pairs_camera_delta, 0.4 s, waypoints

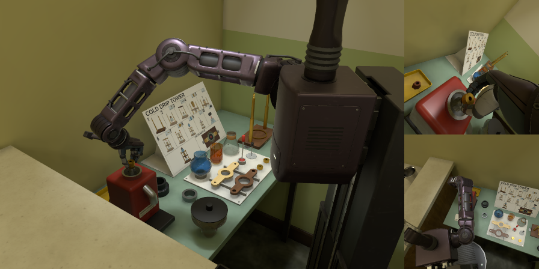R -228 87 1069, 0 86 50, 42 -46 78, 23, tips 12 21 105, 19 56 105, 6 56 106, -8 36 47, -18 35 43. Base. Camera 860, 0 -87 -50

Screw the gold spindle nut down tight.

position x=+1 y=+0 z=+0 rotation rx=-0.1 ry=-26.0 rz=-15.2 grip=+7 thumb thumb_x=+0 thumb_y=-2 thumb_z=+0 index index_x=+0 index_y=+4 index_z=+0 middle middle_x=+0 middle_y=+5 middle_z=+0 ring ring_x=+0 ring_y=-1 ring_z=+5 little little_x=+1 little_y=-2 little_z=+5 | base forward=+0 left=+0 turn_left=+0.0
